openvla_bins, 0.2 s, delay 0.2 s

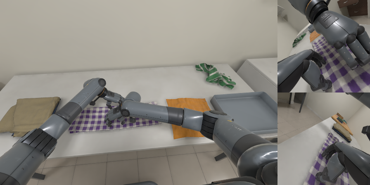R -134 185 721, -1 66 75, -100 6 -6, 54, tips 16 11 124, 27 82 124, 6 82 124, -16 82 121. L -148 98 796, 0 66 75, -100 6 -5, 54, tips 17 -11 123, 27 -82 124, 6 -83 125, -16 -82 121. Base. Head -7 49. Camera 1488, 0 -66 -75

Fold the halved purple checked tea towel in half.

128 128 128 128 128 128 145 128 128 128 128 128 128 128 128 128 128 128 128 128 128 128 128 128 128 144 128 128 128 128 128 128 128 128 128 128 128 128 128 128 128 128 128
